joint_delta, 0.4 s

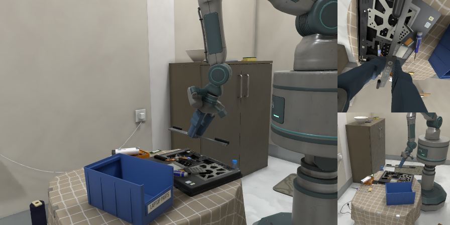R joints -9 55 133 23 -33 31, 468 15 164, 40 -15 -90, 67 73 17, 20. Torso joints 118. Camera 421 968 420, 14 -97 -18, -99 -14 -3

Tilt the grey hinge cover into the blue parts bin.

R415462427521618499497
